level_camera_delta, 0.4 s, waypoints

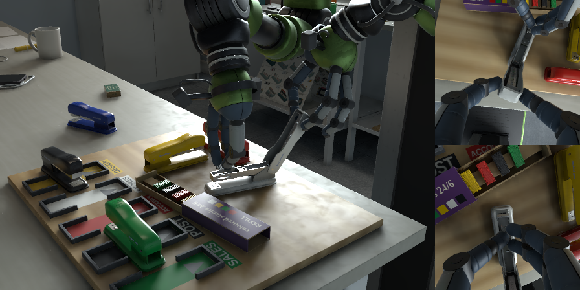R 11 341 726, -6 99 15, -35 -16 92, 0, tips 0 -7 145, 12 7 146, -12 7 146. L 141 292 775, -34 91 -22, -63 -5 77, 32, tips 0 21 143, 12 -14 149, -12 -41 147. Camera 1160, 0 40 92, 100 1 0

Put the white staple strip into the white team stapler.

R501503498t500508496i500494497m500494497 L500500500500500500486t500492497i500512496m500500500
